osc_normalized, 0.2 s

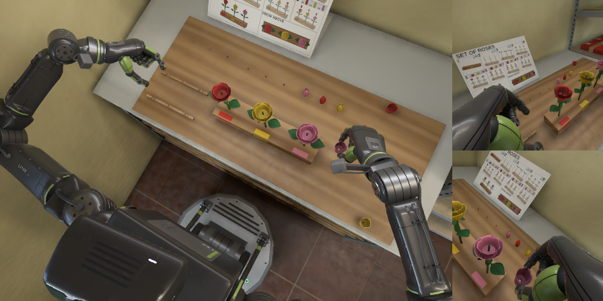R 479 -218 217, -8 24 -97, 94 34 0, 13, tips 15 28 125, 15 68 126, 7 43 69, -10 41 62, -22 40 56. L 418 315 269, -11 -52 -85, -95 30 -7, 31, tips 15 -15 125, 15 -79 126, 6 -44 74, -10 -40 66, -22 -39 59. Base. Camera 231 -142 1017, 12 22 -97, 49 -86 -14

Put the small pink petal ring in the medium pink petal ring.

[0.026, 0.235, 0.161, 0.000, 0.000, 0.000, 1.00, 0.000, 0.000, 0.000, 0.000, 0.000, 0.000, 0.000, 0.000, 0.000, 0.000, 0.000, 0.000, 0.000, 0.000, 0.000, 0.003, 0.002, -0.002, 0.000, 0.000, 0.000, 0.35, 0.000, 0.000, 0.000, 0.000, 0.000, 0.000, 0.000, 0.000, 0.000, 0.000, 0.000, 0.000, 0.000, 0.000, 0.000, 0.000, 0.000, 0.000]
